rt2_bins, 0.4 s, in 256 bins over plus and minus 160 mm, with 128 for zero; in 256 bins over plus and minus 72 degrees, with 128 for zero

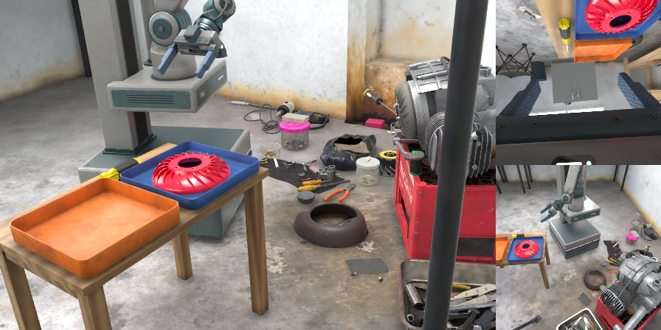R 241 -384 630, -25 -80 -55, 95 -30 1, 110. Base. Camera 746 -1589 952, -25 87 -42, 97 25 -6

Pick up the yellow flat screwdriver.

0 107 114 143 128 129 130 0 128 128 128
